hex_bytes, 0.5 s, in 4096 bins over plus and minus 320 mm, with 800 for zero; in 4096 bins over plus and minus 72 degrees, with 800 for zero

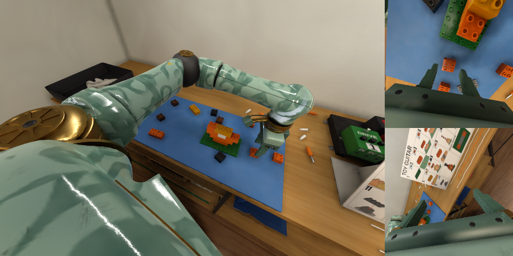R 458 169 -169, 34 75 57, 27 51 -82, 110. L 246 407 259, 0 100 1, 31 -1 95, 51. Base. Head 47 49. Camera 467, 0 76 66, 100 0 0

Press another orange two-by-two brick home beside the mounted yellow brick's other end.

8008008008008008000007FD8008898008008008A6800800800800800
